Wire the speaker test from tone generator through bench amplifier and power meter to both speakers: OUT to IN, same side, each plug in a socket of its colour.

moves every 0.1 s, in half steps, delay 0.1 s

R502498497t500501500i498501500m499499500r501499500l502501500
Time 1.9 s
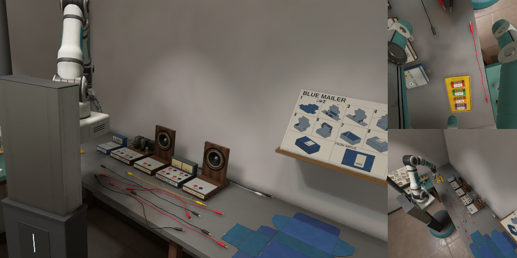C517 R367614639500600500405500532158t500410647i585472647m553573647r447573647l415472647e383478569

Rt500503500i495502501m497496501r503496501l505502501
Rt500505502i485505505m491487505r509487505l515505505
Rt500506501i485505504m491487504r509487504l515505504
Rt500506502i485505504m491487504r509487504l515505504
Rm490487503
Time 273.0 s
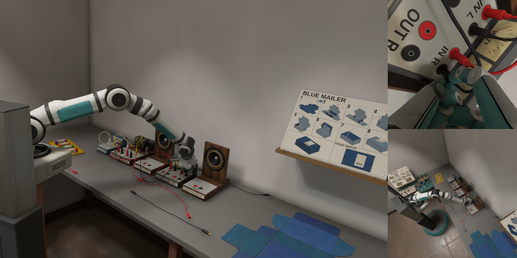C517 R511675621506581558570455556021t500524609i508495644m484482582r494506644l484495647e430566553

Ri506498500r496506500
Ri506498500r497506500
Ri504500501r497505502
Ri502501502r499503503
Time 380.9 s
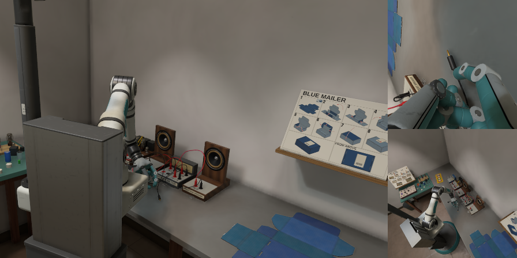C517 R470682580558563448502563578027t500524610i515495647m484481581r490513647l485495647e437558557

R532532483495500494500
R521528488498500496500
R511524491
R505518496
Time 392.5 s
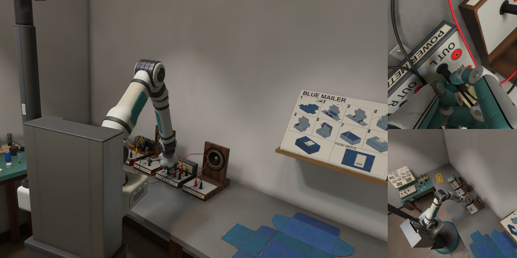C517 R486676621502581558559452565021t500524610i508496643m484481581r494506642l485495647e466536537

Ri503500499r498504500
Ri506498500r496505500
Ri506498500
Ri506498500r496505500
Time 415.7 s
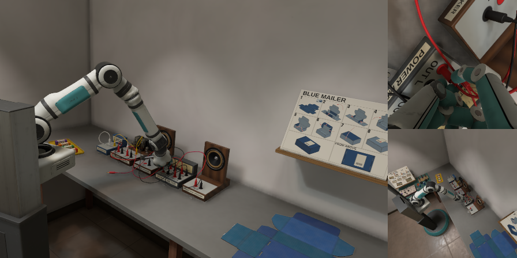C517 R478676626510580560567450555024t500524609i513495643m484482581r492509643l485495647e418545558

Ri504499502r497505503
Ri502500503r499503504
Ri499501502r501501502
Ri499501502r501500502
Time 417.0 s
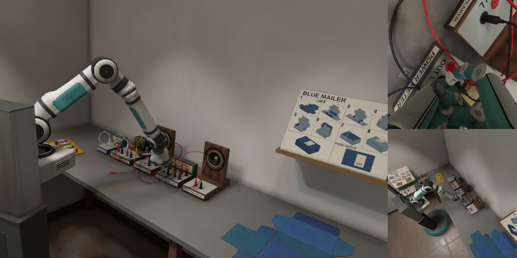C517 R474670617507583556578461548027t500524609i516495647m484482582r490514647l485495647e414537553

R465476473490524527500
R463478476490524527500
R464480479490524527500
R463480483490524527500
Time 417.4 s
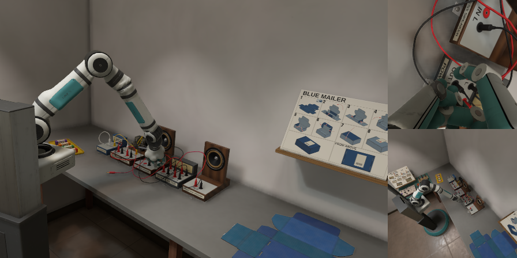C517 R467666612500587550590478537027t500524609i516495647m484482582r490514647l485495647e410533551

R462482488489524529500
R461486492489524529500
R462488495487522528500
R461488499487522528500
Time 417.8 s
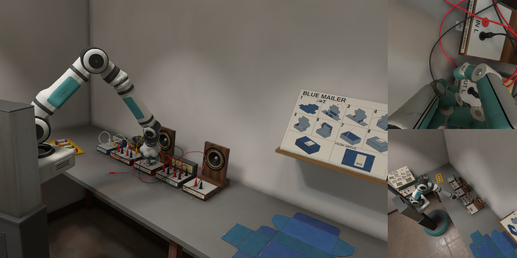C517 R459663609490589544598500520027t500524610i516495647m484481581r490514647l485495647e407530550

R460490504486522530500
R458492507486522530500
R457494511486520530500
R458496514485520528500
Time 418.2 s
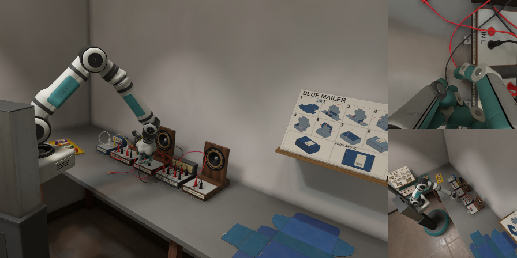C517 R450661610478590537597523503027t500524609i516495647m484482582r490514647l485495647e405529552

R458500517485520528500
R458500517484520526500
R460502518483520527500
R462506519483520527500
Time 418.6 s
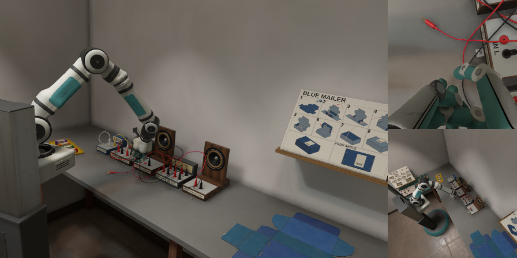C517 R441661613465588531590541485027t500524610i516495647m484481581r490514647l485495647e405531555

R464510519483520527500
R466514517481520526500
R470518515480520525500
R472524515480520525500
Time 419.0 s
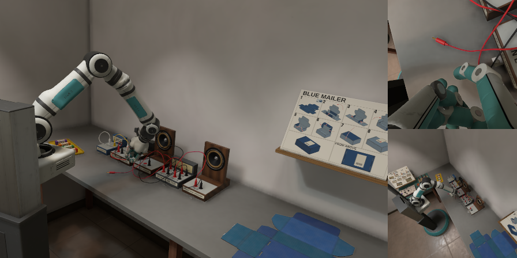C517 R433663618451584526576555465027t500524609i516495647m484482582r490514647l485495647e408536561

R475530514480520525500
R480534515480518525500
R482538514479518522500
R483540513480520520500
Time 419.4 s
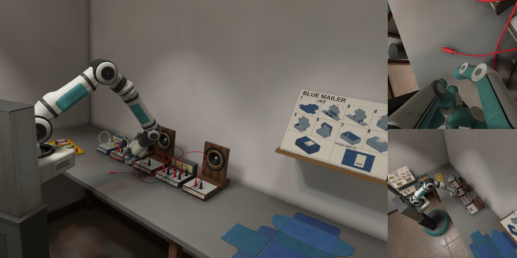C517 R427671621438576520556560444027t500524610i516495647m484481581r490514647l485495647e414547568

R485538511482518519500
R489528509485512514500
R492518504490508510500
R496508502
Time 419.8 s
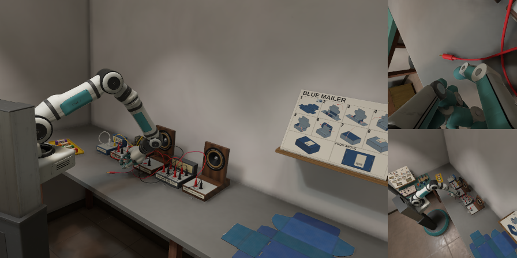C517 R424678624431570518542558430027t500524609i516495647m484482582r490514647l485495647e417555572

R498502499499502502500
hold
hold
R489504502500500503500
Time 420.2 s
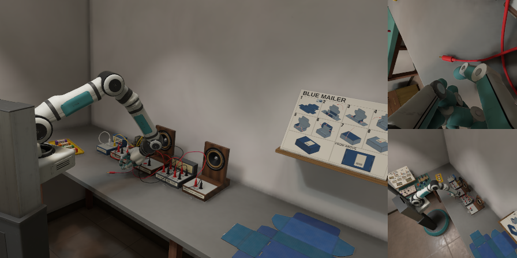C517 R424679624430570518540558429027t500524609i516495647m484482581r490514647l485495647e417556572

R478514506503500507500
R464526509505500513500
R456534510504498518500
R457536511506498516500
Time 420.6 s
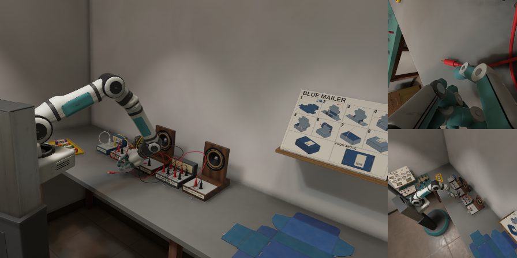C517 R418683626425564519535562430027t500524609i516495647m484482582r490514647l485495647e418562575

R466534510505500513500
R478530504
R487526501500500503500
R494518501
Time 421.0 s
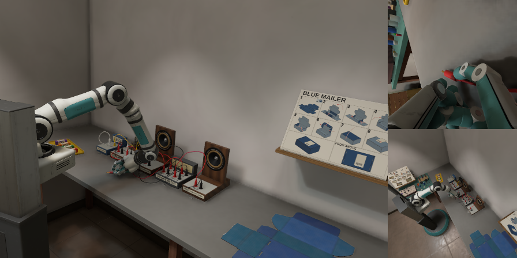C517 R411690628420557520531566432027t500524609i516495647m484482581r490514647l485495647e419570578

R498512499
R497508498i502502501r502502500
Ri504505502r504505501
Ri506508503r506509501
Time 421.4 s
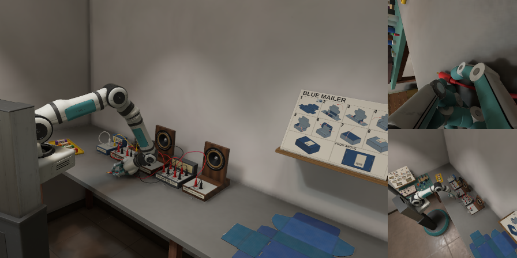C517 R411692628420557520530567432026t500524609i513492646m484482581r488510646l485495647e420571579

Ri508509503r506510502
Ri510508504r505512503
Ri513507504r505512503
R494506498
hold
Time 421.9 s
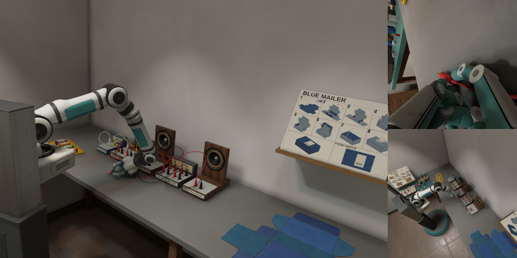C517 R411691628420556520530567432026t500524609i513494646m484482581r489511646l485495647e420571579

hold
hold
Ri487505492r509490493
Rr509490492
hold
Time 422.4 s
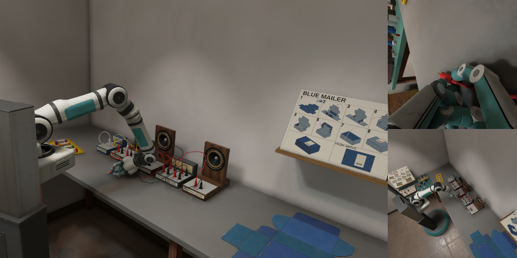C517 R411692628420557520530567432023t500524609i510496644m484482582r492508644l485495647e420571579

Ri496504497r504499498
Ri496505497r505500499
hold
Ri495505497
Ri494505496r504499499
hold
Rr504500499
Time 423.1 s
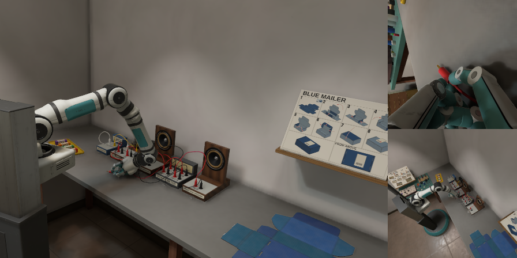C517 R411692628420557520530567432022t500524610i507496643m484481581r493506643l484495647e420571579

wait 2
Ri490505494r507494496
Ri488506491r510491491
hold
Ri489507491
